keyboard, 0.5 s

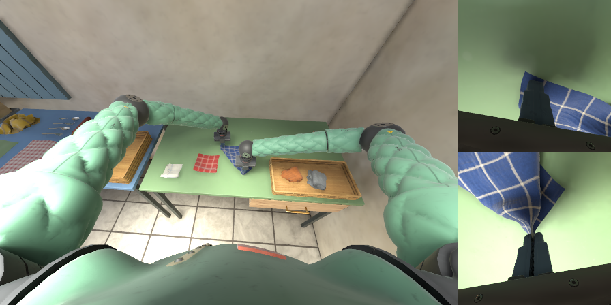R 91 810 481, 1 100 0, 100 -1 -6, 2. L -46 853 714, 0 100 0, 100 0 2, 0. Base. Head 0 52. Camera 1666, 0 79 61, 100 0 0

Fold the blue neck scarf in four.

R> a3 f6 s3 x2 L> r2
